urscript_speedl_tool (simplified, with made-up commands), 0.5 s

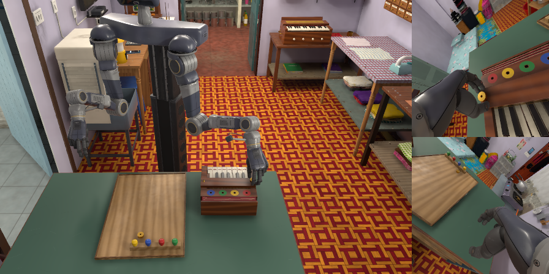R -546 892 1207, 0 100 0, 12 0 -99, 64, tips 15 7 125, 24 86 125, 6 86 125, -10 40 66, -22 39 59. L 198 950 1072, -1 100 0, -27 -1 96, 30, tips 18 -25 124, 24 -70 125, 6 -70 126, -10 -41 59, -22 -40 54. Base. Camera 1890, 0 56 83, 100 0 0

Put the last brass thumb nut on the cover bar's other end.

right: speedl(in_tool([0.000, 0.000, 0.000, 0.00, 0.00, 0.00]), a=5)
right: rq_move(85)
right: set_thumb([0.000, 0.000, 0.000])
right: set_index([0.000, 0.000, 0.000])
right: set_middle([0.000, 0.000, 0.000])
right: set_ring([0.000, 0.000, 0.000])
right: set_little([0.000, 0.000, 0.000])
left: speedl(in_tool([0.001, -0.001, -0.060, 0.00, 0.00, 0.00]), a=5)
left: rq_move(160)
left: set_thumb([-0.003, 0.001, 0.000])
left: set_index([0.000, 0.000, 0.000])
left: set_middle([0.000, 0.000, 0.000])
left: set_ring([0.000, 0.002, 0.007])
left: set_little([0.001, 0.001, 0.006])
set_base([0.000, 0.000, 0.000])
